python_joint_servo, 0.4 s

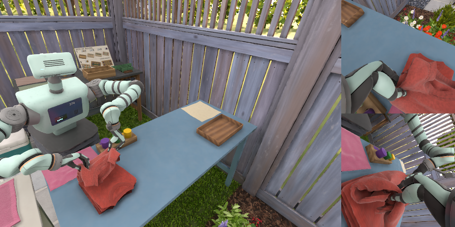R joints 66 74 -40 111 131 -62 -44, 524 -152 155, 32 24 -91, -13 97 21, 3, tips 16 37 105, 19 53 105, 3 52 105. L joints 110 45 -77 97 119 -96 173, 546 -6 161, -6 -63 -77, -43 -68 59, 4, tips 8 -21 104, 17 -36 103, 3 -39 105. Torso joints 140. Base. Camera 1108 -353 775, -47 70 -53, 82 58 4
right.servo_j([1.146, 1.288, -0.693, 1.932, 2.287, -1.078, -0.767])
right.gripper.move(0.003)
right.move_thumb(0.016, 0.037, 0.105)
right.move_index(0.019, 0.053, 0.105)
right.move_middle(0.003, 0.052, 0.105)
left.servo_j([1.921, 0.789, -1.352, 1.692, 2.082, -1.673, 3.025])
left.gripper.move(0.004)
left.move_thumb(0.008, -0.021, 0.104)
left.move_index(0.017, -0.036, 0.103)
left.move_middle(0.003, -0.039, 0.105)
torso.move(0.140)
base.move(0.000, 0.000, 0.000)

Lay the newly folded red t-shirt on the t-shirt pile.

right.servo_j([1.106, 1.289, -0.715, 1.956, 2.219, -1.002, -0.814])
right.gripper.move(0.000)
right.move_thumb(0.016, 0.065, 0.091)
right.move_index(0.017, 0.034, 0.098)
right.move_middle(0.003, 0.043, 0.101)
left.servo_j([1.904, 0.781, -1.395, 1.703, 2.027, -1.614, 3.009])
left.gripper.move(0.000)
left.move_thumb(0.016, -0.054, 0.091)
left.move_index(0.015, -0.021, 0.094)
left.move_middle(0.005, -0.028, 0.099)
